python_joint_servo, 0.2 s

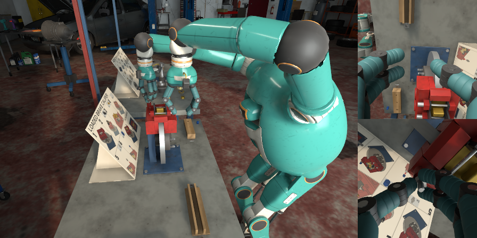R joints 119 44 -70 69 99 -102 -80, 581 -91 294, 0 1 -100, -68 73 0, 0, tips 0 -9 145, 12 9 146, -12 7 146. L joints 154 68 -110 101 -52 86 54, 460 169 363, 1 0 -100, 100 1 1, 30, tips 0 24 145, 12 -23 147, -12 -23 147. Torso joints 418. Base. Camera 525 795 686, -8 -87 -49, -100 9 -1
right.servo_j([2.076, 0.775, -1.224, 1.212, 1.729, -1.772, -1.400])
right.gripper.move(0.000)
right.move_thumb(0.000, -0.009, 0.145)
right.move_index(0.012, 0.009, 0.146)
right.move_middle(-0.012, 0.007, 0.146)
left.servo_j([2.692, 1.193, -1.928, 1.758, -0.915, 1.501, 0.945])
left.gripper.move(0.030)
left.move_thumb(0.000, 0.024, 0.145)
left.move_index(0.012, -0.023, 0.147)
left.move_middle(-0.012, -0.023, 0.147)
torso.move(0.418)
base.move(0.000, 0.000, 0.000)

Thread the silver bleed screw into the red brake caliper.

right.servo_j([2.084, 0.784, -1.244, 1.224, 1.745, -1.762, -0.894])
right.move_thumb(0.000, 0.003, 0.140)
right.move_index(0.012, 0.000, 0.142)
right.move_middle(-0.012, -0.001, 0.142)
left.servo_j([2.691, 1.193, -1.929, 1.759, -0.915, 1.500, 0.945])
